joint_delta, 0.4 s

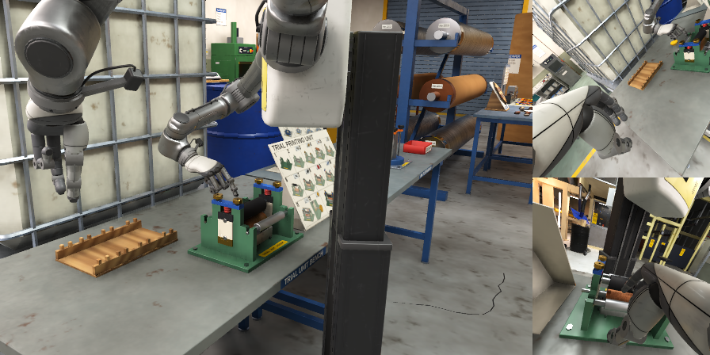R joints 24 60 -57 121 110 -86 -74, 245 -244 130, -47 -4 -88, -64 71 30, 51, tips 11 5 134, 16 97 135, 7 47 80, -11 44 71. L joints 7 121 -30 127 146 -28 -62, 405 447 347, 0 0 -100, -57 82 0, 32, tips 15 -27 134, 25 -74 136, 7 -75 135, -11 -44 71. Torso joints 874. Base. Camera 110 1078 539, 1 -97 -26, -100 -1 2

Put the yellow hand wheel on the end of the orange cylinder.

R539505458327519404585498t500501500i500499500m500500501r500499499 L500500500500500500500501t500500500i500500500m500500500r500500500 B500500500
